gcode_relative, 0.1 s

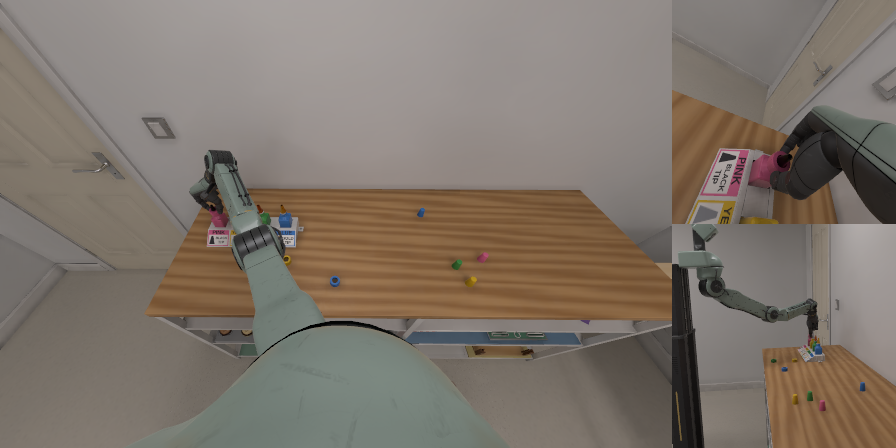R 670 530 122, 0 0 -100, 24 97 0, 17, tips 19 31 148, 20 80 150, 8 54 76, -13 52 68. Base. Head 5 50. Camera 106 6 758, 64 5 -77, 8 -100 0

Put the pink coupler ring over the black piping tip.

G91 G1 X0.0 Y-0.3 Z0.0 A0.1 B0.0 C-6.5 S1.5
